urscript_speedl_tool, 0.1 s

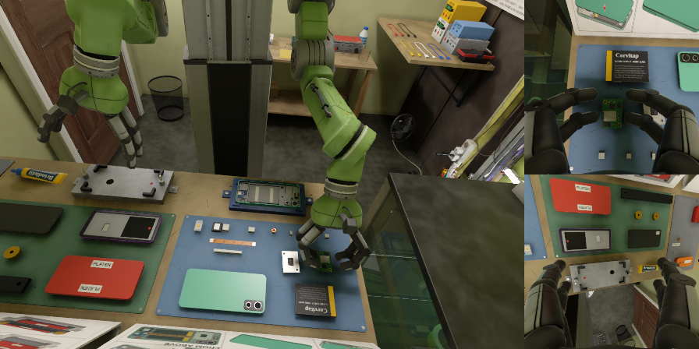R -290 348 404, -32 94 -10, -95 -31 5, 126, tips 18 -74 147, 18 74 147, -18 74 147, -18 -74 147. L 167 520 268, -3 86 -50, -100 0 6, 35, tips 18 25 131, 18 -25 131, -18 -26 131, -18 26 131. Base. Camera 550, 5 71 70, 100 -7 0

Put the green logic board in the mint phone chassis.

speedl(in_tool([0.000, 0.000, 0.000, 0.00, 0.00, 0.00]), a=5) # right
rq_move(0) # right
set_thumb([0.000, 0.000, 0.000]) # right
set_index([0.000, 0.000, 0.000]) # right
set_middle([0.000, 0.000, 0.000]) # right
set_ring([0.000, 0.000, 0.000]) # right
speedl(in_tool([-0.024, 0.005, 0.040, 0.00, 0.00, 0.00]), a=5) # left
rq_move(185) # left
set_thumb([0.000, 0.000, 0.000]) # left
set_index([0.000, 0.000, 0.000]) # left
set_middle([0.000, 0.000, 0.000]) # left
set_ring([0.000, 0.000, 0.000]) # left
set_base([0.000, 0.000, 0.00])
